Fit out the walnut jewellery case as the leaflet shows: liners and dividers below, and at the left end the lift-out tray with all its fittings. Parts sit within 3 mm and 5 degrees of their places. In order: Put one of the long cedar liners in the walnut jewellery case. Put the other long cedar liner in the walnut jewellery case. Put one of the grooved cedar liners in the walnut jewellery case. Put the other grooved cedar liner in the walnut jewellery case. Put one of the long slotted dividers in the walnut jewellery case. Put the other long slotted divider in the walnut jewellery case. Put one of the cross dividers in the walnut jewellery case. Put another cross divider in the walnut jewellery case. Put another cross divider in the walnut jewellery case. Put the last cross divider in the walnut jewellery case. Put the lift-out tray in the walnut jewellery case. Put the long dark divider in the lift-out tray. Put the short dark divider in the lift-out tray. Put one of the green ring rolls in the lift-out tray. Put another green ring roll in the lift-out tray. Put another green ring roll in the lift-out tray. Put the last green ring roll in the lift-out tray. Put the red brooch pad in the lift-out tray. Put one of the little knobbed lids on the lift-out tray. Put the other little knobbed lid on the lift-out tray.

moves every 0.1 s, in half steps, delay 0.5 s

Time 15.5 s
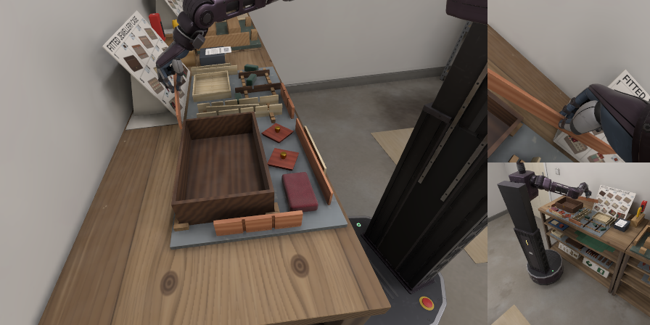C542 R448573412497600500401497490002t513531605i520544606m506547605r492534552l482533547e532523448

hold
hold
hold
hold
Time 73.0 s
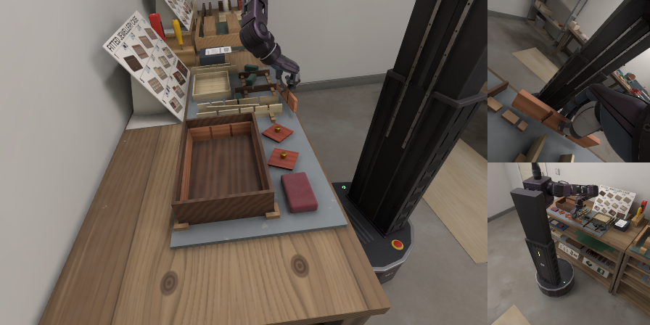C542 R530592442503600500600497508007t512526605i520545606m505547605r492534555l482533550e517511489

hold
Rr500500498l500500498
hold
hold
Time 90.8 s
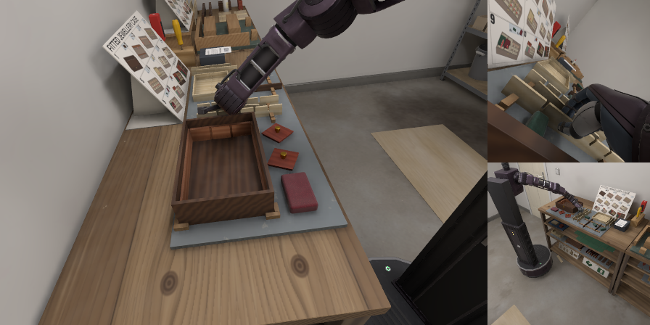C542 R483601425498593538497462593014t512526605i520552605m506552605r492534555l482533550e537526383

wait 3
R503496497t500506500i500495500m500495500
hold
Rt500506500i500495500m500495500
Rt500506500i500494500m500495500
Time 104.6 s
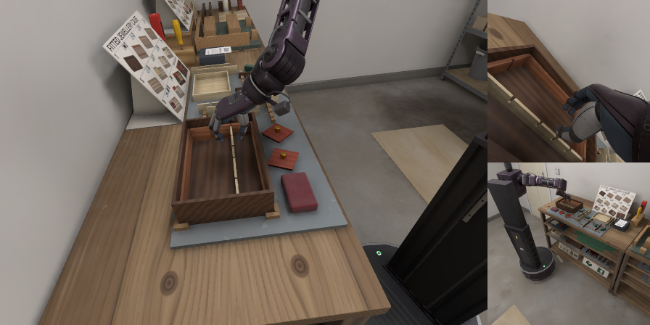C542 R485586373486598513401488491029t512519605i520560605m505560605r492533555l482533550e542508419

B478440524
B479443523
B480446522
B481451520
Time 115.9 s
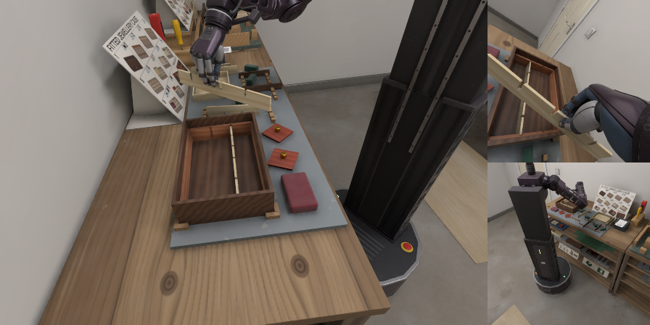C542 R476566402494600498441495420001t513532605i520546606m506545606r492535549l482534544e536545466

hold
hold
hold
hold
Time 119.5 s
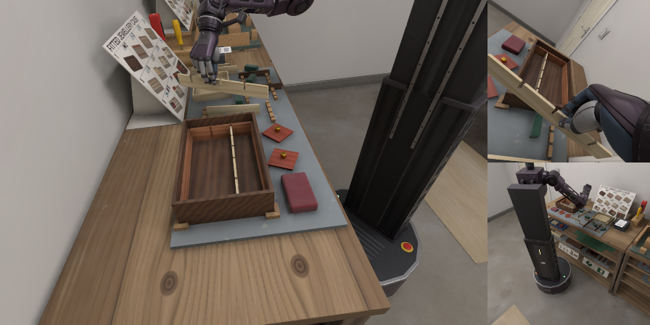C542 R474572421500600500470500405001t513532605i520546606m506545605r492535549l482534544e537533474

R501498548500466500500e462434500
R515500549501490501500e489436526
R537502545501518501500e522440559
R554506526501546499500e543432575
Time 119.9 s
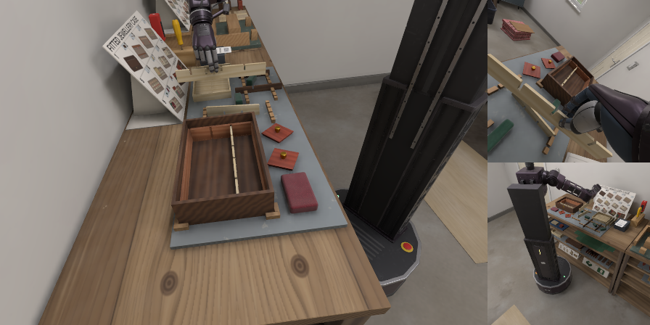C542 R473571440500600500518500402001t513532605i520546606m506545606r492535549l482534544e528518481

R562506508499564499500
R561504492499576499500
R560504488499578499500
R557506488499578499500
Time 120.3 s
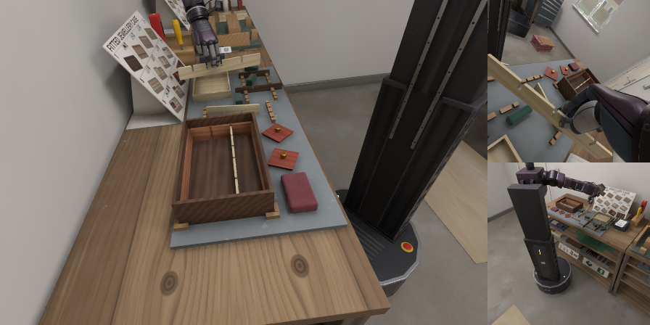C542 R473571450500600500538500407001t513532605i520546606m506545606r492535549l482534544e522505483

R554506491500578500500
R546506493500568500500
R537504493500556500500
R532504490500550500500
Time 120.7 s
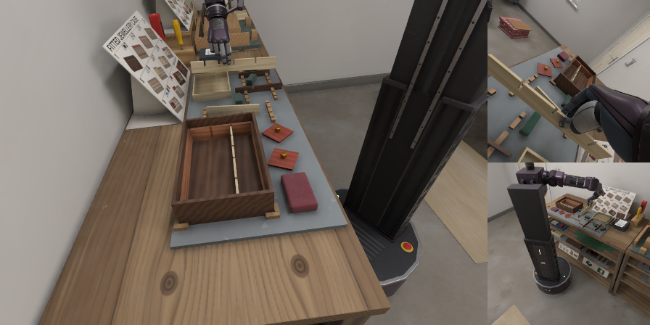C542 R485572453500600500495500400001t513532605i520546606m506545605r492535549l482534544e531486498

R514500459500548500500
R492496418500548500500
R473494383501544499500
R461490367501540499500
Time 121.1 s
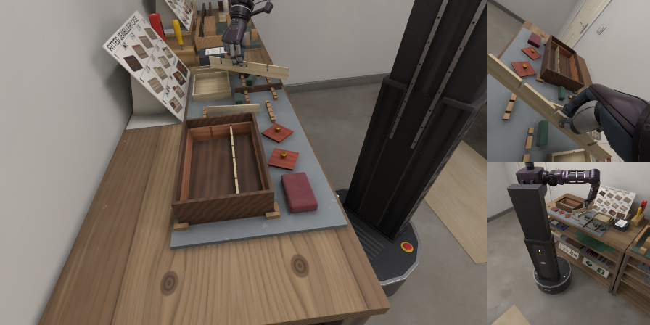C542 R494574452500600500453500412001t513532605i520546606m506545605r492535549l482534544e532477500

R457488363501538499500e451594439
R455488364500536500500t499510497m499496499
R453488361500536500500
R454490365501536501500
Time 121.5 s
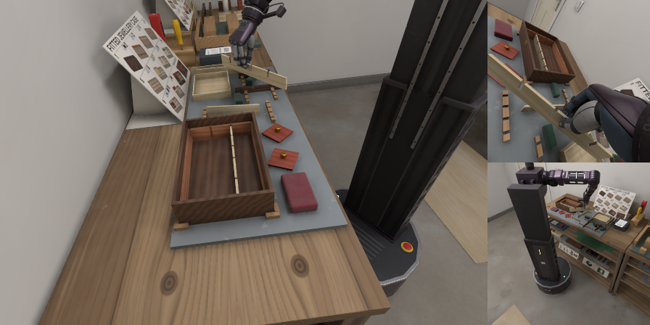C542 R496574445499600499427499432001t513532605i520546606m506545605r492535549l482534544e533480500

R454498365500534503500
R454512368498530504500
R456520377498528504500e477554363
R460522390500524506500e485540369
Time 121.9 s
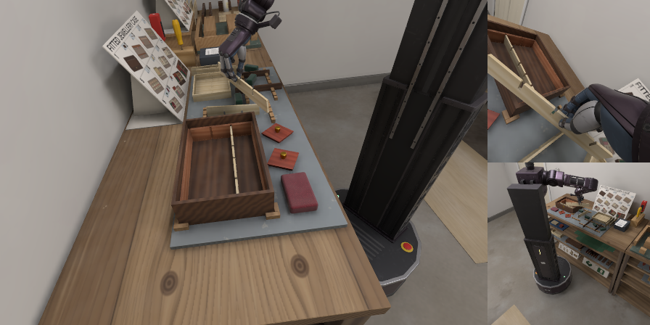C542 R489572419500600500412500453001t513532605i520546606m506546606r492535549l482534544e524498489

R468520410500520506500e494526391
R476516430500514506500
R486510458500510503500
R495506483
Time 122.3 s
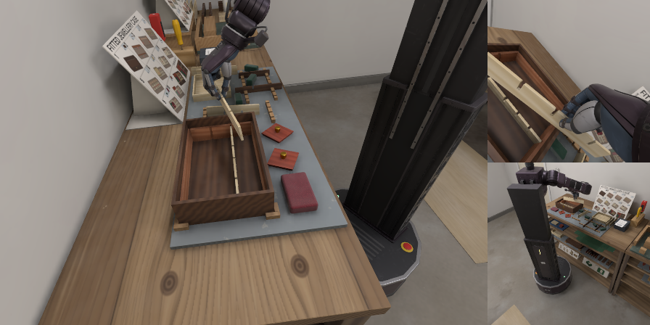C542 R480572393500600499403500474001t512532605i520546606m505546606r492535549l482534544e516514465

hold
hold
R503498500
hold
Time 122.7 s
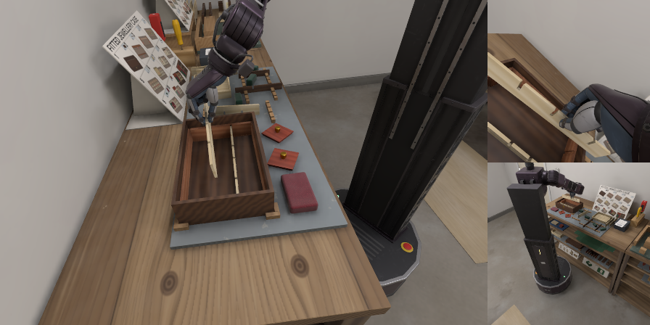C542 R473576374498600500401498488001t512532605i520546606m505546606r492535549l482534544e515520442

hold
R503498500504502507500
R504496499507506510500
Rt501510496m500495497
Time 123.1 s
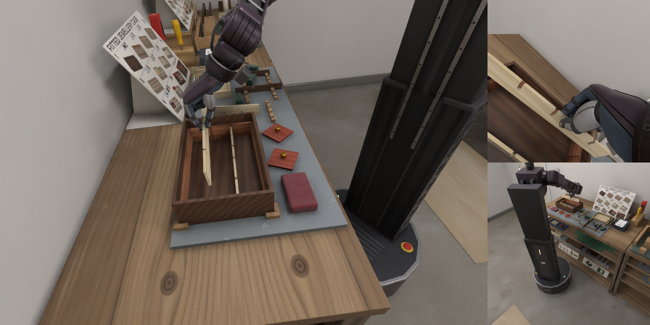C542 R472577372498600500401498490001t512532605i520546606m505546606r492535549l482534544e515521439

R503498497503502503500
hold
hold
hold
R503498500
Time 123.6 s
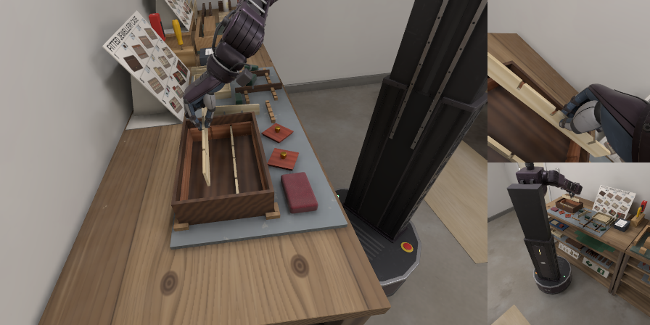C542 R472576372494600502401494491001t512532605i520546606m505546606r492535549l482534544e515521438

hold
hold
hold
R504516502496498501500
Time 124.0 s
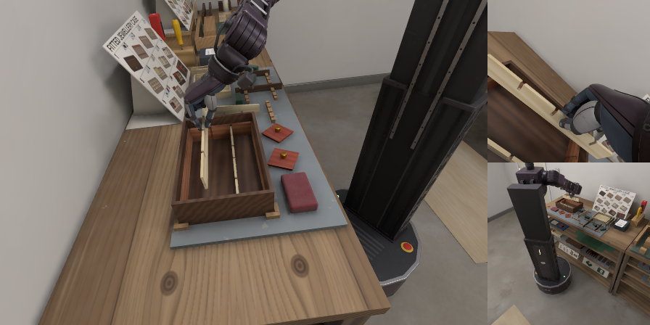C542 R472576371493600503401493492001t512532605i520546606m505546606r492535549l482534544e515521437

R504532502493496501500
R504542502
R503540500
R501534499500500497500
R500524497503500494500
R500514497
R501510499
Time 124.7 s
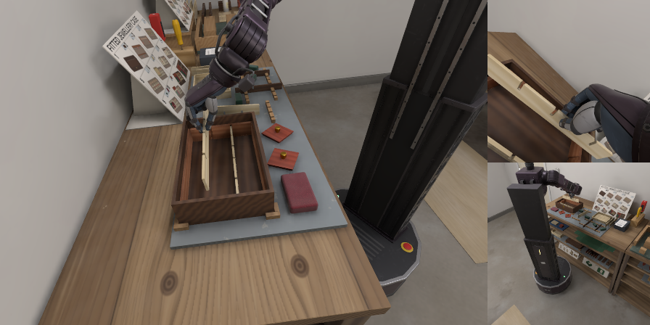C542 R472579372493600501401493491001t512532605i520546606m505546606r492535549l482534544e516523438

R500508500500502500500
R500504500
R501502499500504500500
R501502499
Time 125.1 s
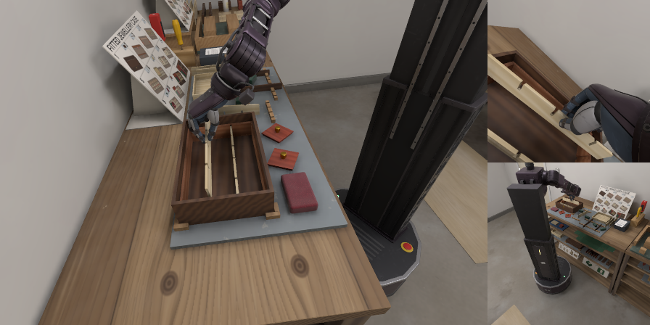C542 R472586372495600501401495490001t512532605i520546606m505546606r492535549l482534544e518525437

R504506499497502500500
R507506499494502500500
R508506500493502498500
R506506500493500498500
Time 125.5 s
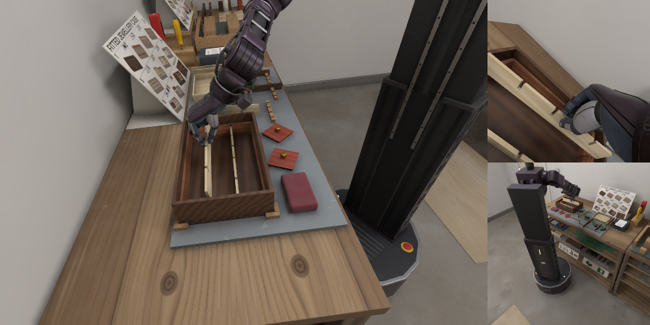C542 R471588372495600501400496491001t512532605i520546606m505546606r492535549l482534544e518526435

R501506501494498500500
R497504500494496500500t501509497i499496498
R497504500494496500500
R497504500496496501500
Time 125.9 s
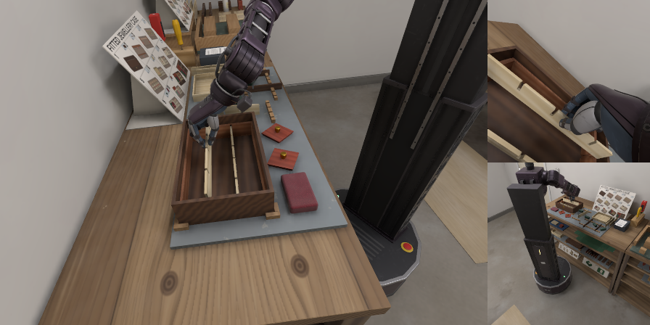C542 R472589371496600500400496493001t512532605i520546606m505546606r492535549l482534544e519526435

R497504500496496504500
R499504501497498508500
R506504500498500513500
R513504502501504513500
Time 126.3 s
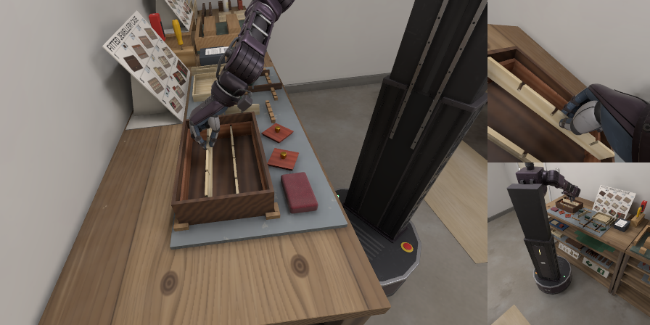C542 R472590372497600495400496492001t512532605i520546606m505546605r492535549l482534544e519527437

R514504501501504510500
hold
hold
hold
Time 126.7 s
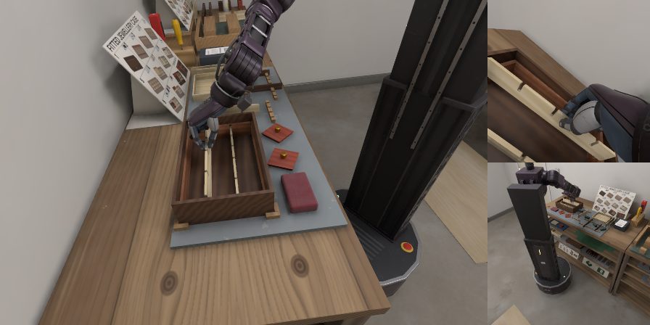C542 R471591372494600492401494490001t512532605i520546605m505545605r492535549l482534544e520527438

R501504499503500500500
R501512499506500500500e498498489
R501520499
R501526499
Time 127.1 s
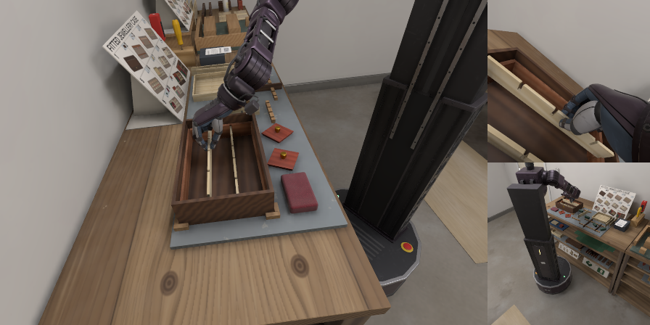C542 R472592372488599493401487492001t512532605i520546605m505545605r492535549l482534544e521529438

R503528500
R503526500
R503520500
R501512499
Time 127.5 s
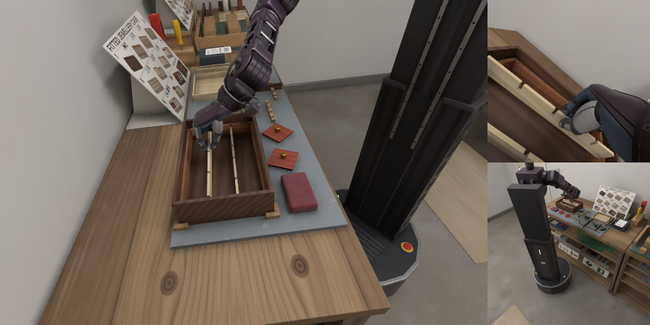C542 R472593372488599494401487492001t512532605i520546605m505545605r492535549l482534544e521529437

R501506499
hold
hold
Rt500507498i500497499m500497499
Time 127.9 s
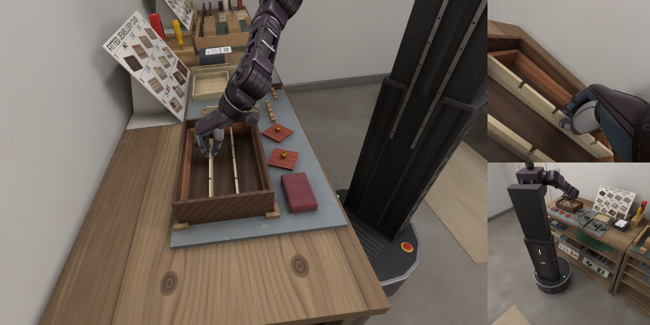C542 R472598372488599495401487492001t512532605i520546605m505546605r492535549l482534544e523531435

Rt500502500i500499500m500499500
Rt500499500i500501500m500501500
Rt500497500i500503500m500503500
Rt500495500i500505500m500505500
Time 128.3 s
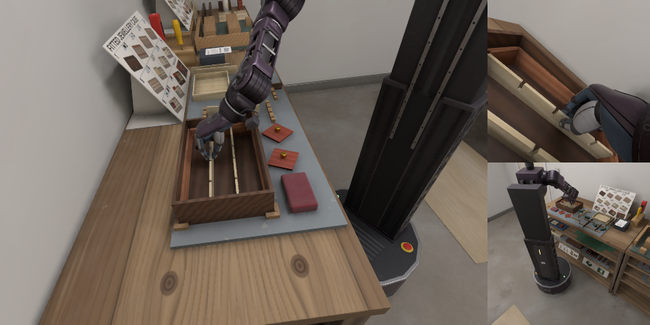C542 R472600372488599495401487491001t512532605i520546605m505545605r492535549l482534544e523531434

Rt500493500i500507500m500507500r500499502l500499502
Rt500496500i500505500r500499504l500498502
Rm500503500l500499504
Rr500500503
hold
R503494500r500500502l501500501
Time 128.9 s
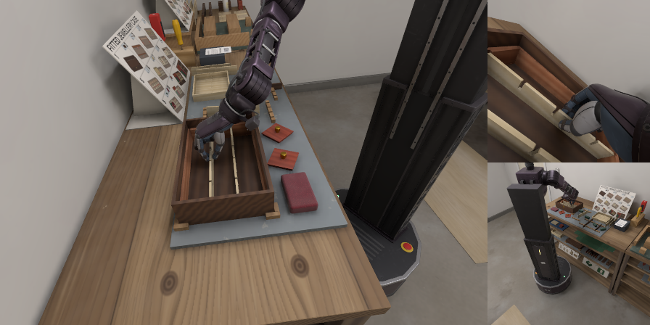C542 R472600372488599495401487491007t512529605i520549605m506549606r492535549l482534544e523531434

R503474500l500500501
R503450500l500500501
R503426500r500500501
R503414500e474466527
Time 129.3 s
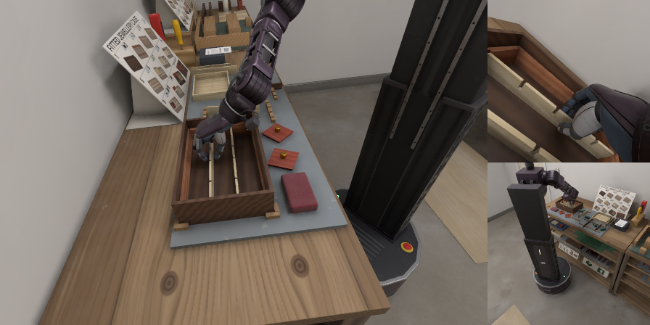C542 R472600372488599495401487491016t512525605i520553605m506554606r492534553l482532548e523531434

R501414499e474464522
R501426499e478470518
R501454499
hold
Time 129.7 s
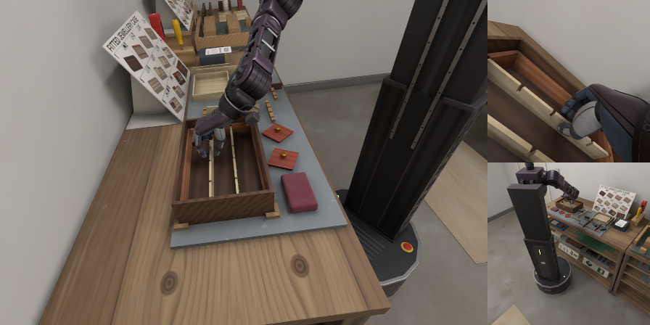C542 R472594372488599495401487491016t512525605i520553605m506554606r492534555l482533549e521529437

R503494500
hold
hold
R501500499t500499500i500501500m500499499
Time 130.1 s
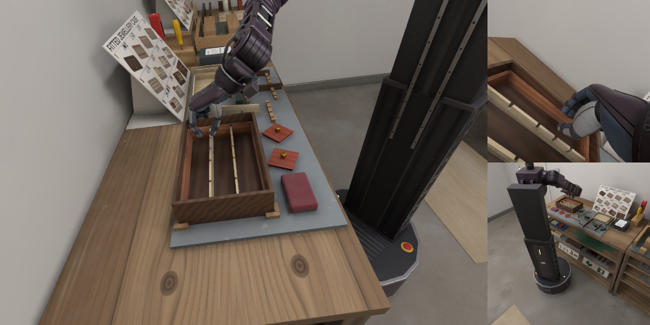C542 R472579372488599495401487492016t512525605i520553605m506554606r492534555l482533550e517524441

Rt500492501i499510502m499492494
Rt500479502i497523502m499484480
Rt500470499i494530499m499486468
Rt501472497i495525496m501493467
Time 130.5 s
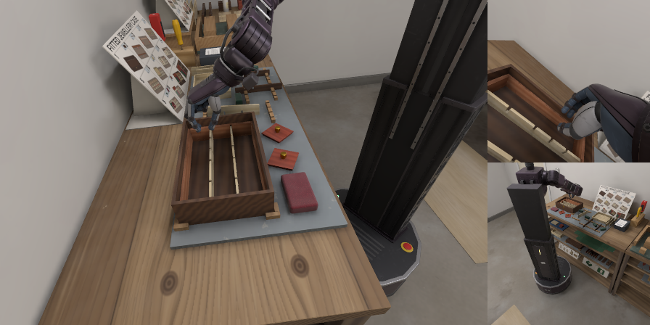C542 R472578372488599495401487491016t512525605i520553605m506554606r492534555l482533550e517523441

Ri496514496m501497479
Ri498506498
Rm500499495
hold
Rm500501498 B500502499
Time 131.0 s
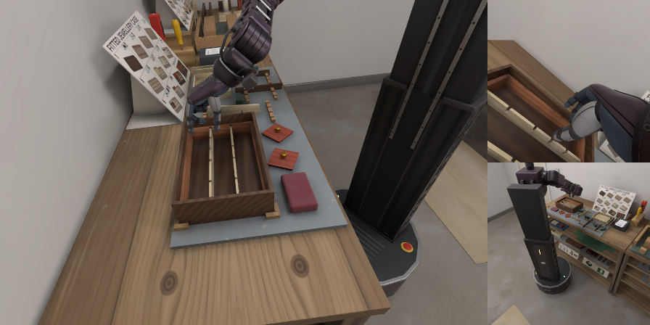C542 R472578372488599495401487492037t512507607i517575608m504538586r492534555l482533550e517523441

B499508495
B498517489
B497527483
R509496495501500501500 B496536477
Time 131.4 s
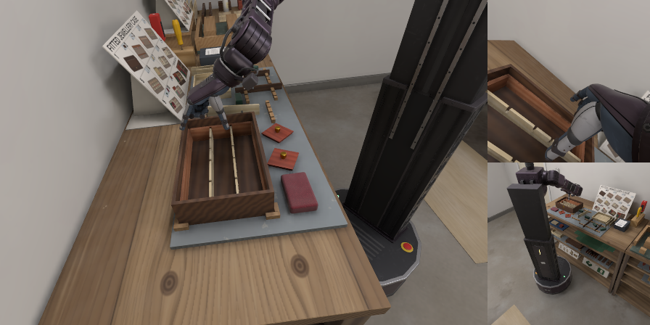C542 R472578372488599495401487492060t513490603i513589604m505536565r492534555l482533550e517523441

B495544472
B495551468
B495557464
B494562460
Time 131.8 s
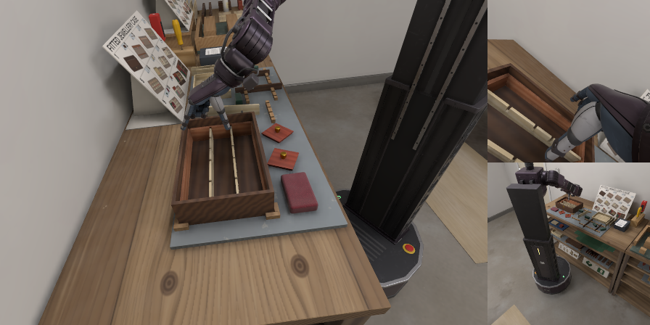C542 R473578372488599495401488493061t513489603i513589604m505537563r492534555l482533550e519523440

B494566458
B494570456
B494570456
B494572454
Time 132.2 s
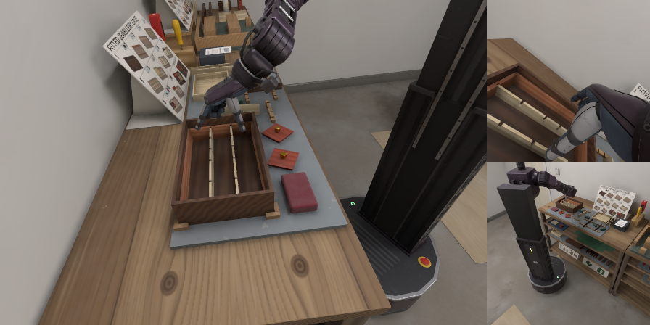C542 R484578369487599497401487502061t513489603i513589604m505537563r492534555l482533550e538523431

B494569456
B494567457
B494563460
B494560462
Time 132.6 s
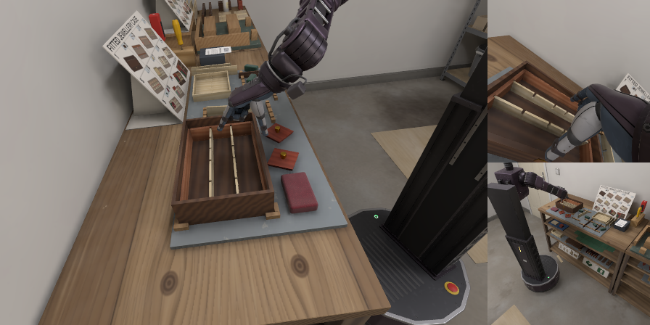C542 R496578365487599498402487513061t513489603i513589604m505537563r492534555l482533550e554523423

B495553466
B495547470
B496540475
B497532480
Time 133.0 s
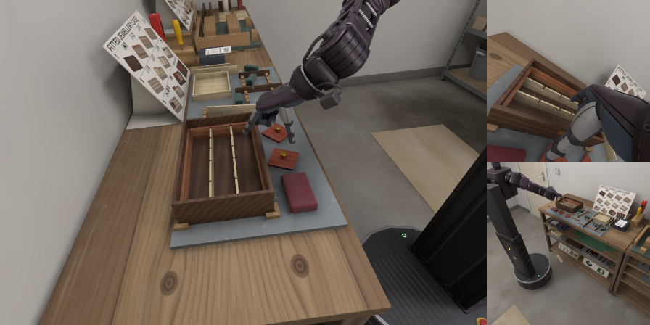C542 R509578358487599500404487526061t513489603i513589604m505537563r492534555l482533550e574523408

B498522486
B498512492
hold
hold
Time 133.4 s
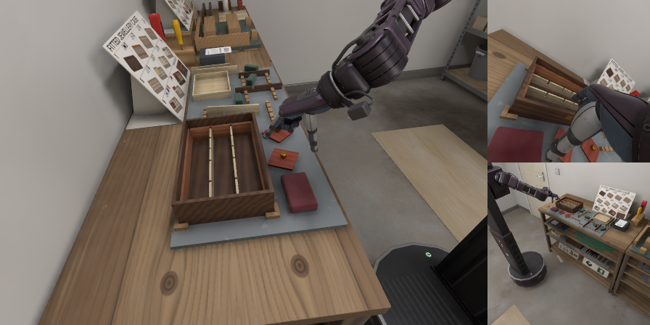C542 R519578352487599502407487535061t513489603i513589604m505537563r492534555l482533550e589523395

hold
hold
hold
R532500503500496497500t500503501i500497501
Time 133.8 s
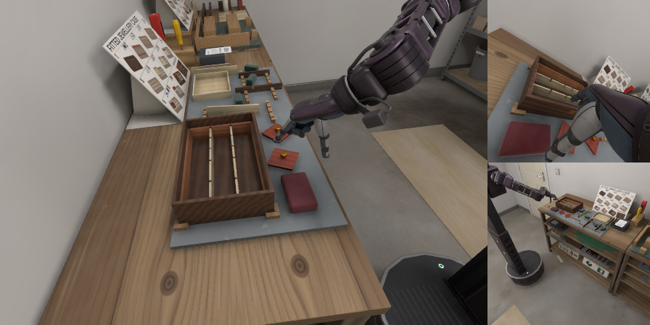C542 R522578348487599502409487540061t513489603i513589604m505537563r492534555l482533550e594523389

R565504514500494494500t500509500i499490499
R597506525499490493500t499511496i499489496
R612508527499488493500t500512493i500487489
R621508527500488492500t500512487i500491488e555486571
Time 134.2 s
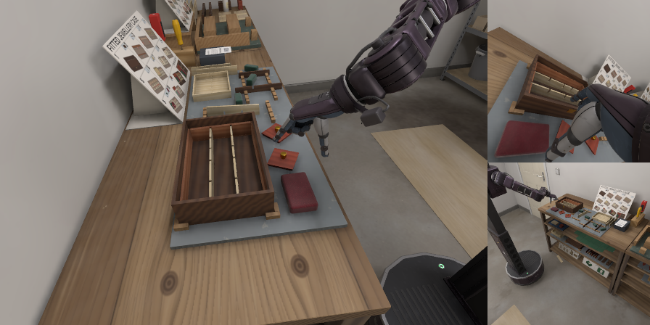C542 R522578350487599502409487540061t513489603i513589604m505537563r492534555l482533550e595523389

R624508524500488489500t500507497i500497500m500500499
R625510526500486489500t500501497i500499497m500500499
R622518526499486490500t499500499i500499499
R608544525500490492500t500503499i501495496m500500499r500500499l501500499
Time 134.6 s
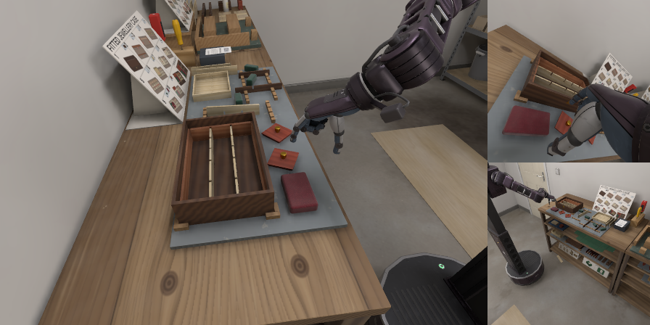C542 R532579352490599501407490536048t513498604i512579604m505537563r492534555l482533550e600524396

R591570522499492493500t500502496i500499497m500500501r500500501l501500500
R563594515t500501500i500499500m500500501r500500499e532518503
R541602509t500498499i500502499r500500501l500500501
R524592505t500500498i500501499
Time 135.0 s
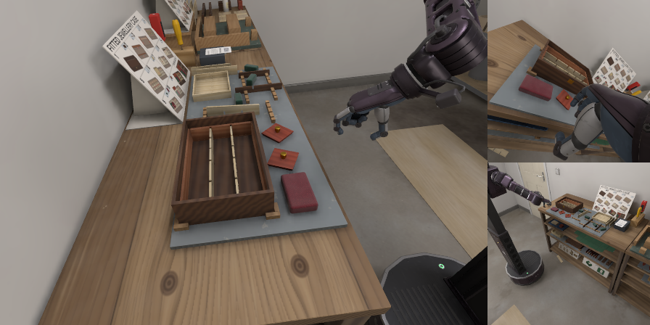C542 R556580357495600501404495528034t513508596i512572597m505537562r492534555l482533550e611521409

R517572503
R510540502
R506516500
hold
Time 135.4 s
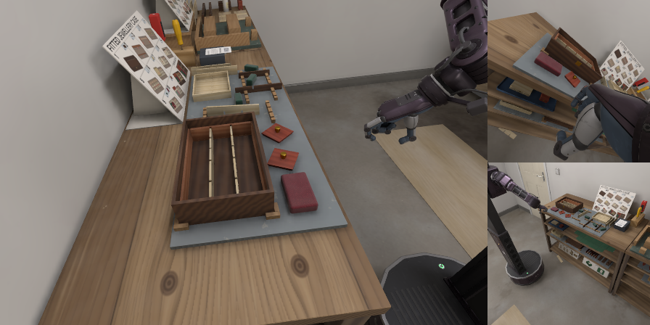C542 R574592362499600500403499523031t513509593i513569592m505537562r492534555l482533550e621522414

hold
hold
hold
hold
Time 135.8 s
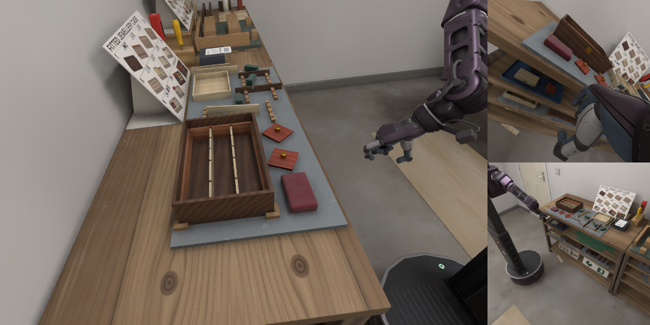C542 R578607363500600500403500522031t513509591i513569591m505537562r492534556l482533550e623527411

R499500499
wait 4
R500504497e496504501
R500512497e496512501
R499520499e499520501
R500528500e501526501
R501534499e500534500
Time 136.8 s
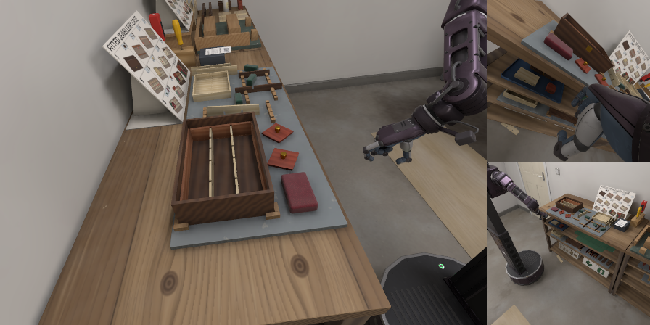C542 R577607363500600500403500522031t513509591i513569591m505537562r492534556l482533550e624528411

R501542499e500542500
R500546497e500546500
R499554499e501550499
R501556499e502552496
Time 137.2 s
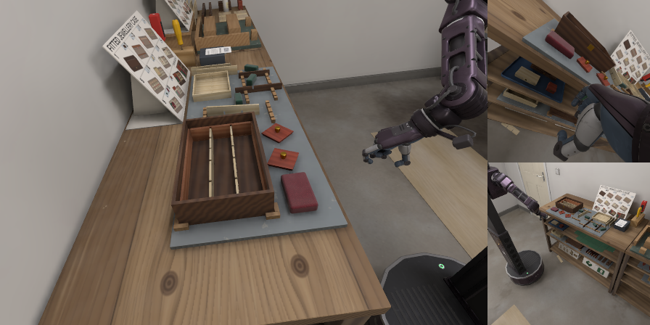C542 R577610363500600500403500522031t513509591i513569591m505537562r492534556l482533550e623530411

R501554499e500550497
R501548499e500548500
R500546497e500548500
R500546497e500548500
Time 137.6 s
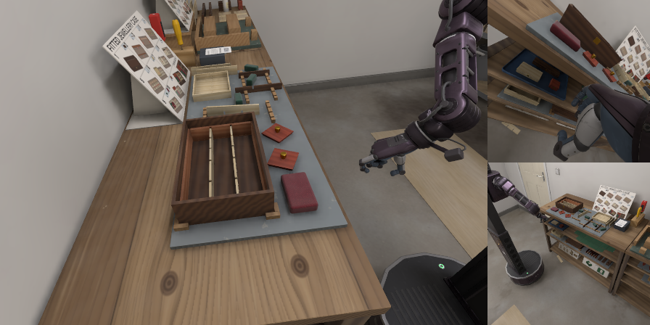C542 R577619363500600500403500522031t513509591i513569591m505537562r492534556l482533550e623537411

R500546497e500548500
R499546499e500546500
R500544500e500544500
R501542499e500542500
